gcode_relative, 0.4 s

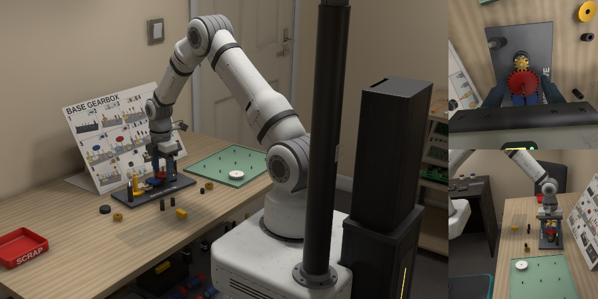R 633 -141 809, -1 0 -100, -99 15 1, 63. Base. Camera -466 941 1511, 57 -73 -37, -79 -61 0

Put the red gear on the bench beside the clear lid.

G91 G1 X-0.5 Y-0.6 Z0.0 A0.0 B0.0 C0.0 S22.8
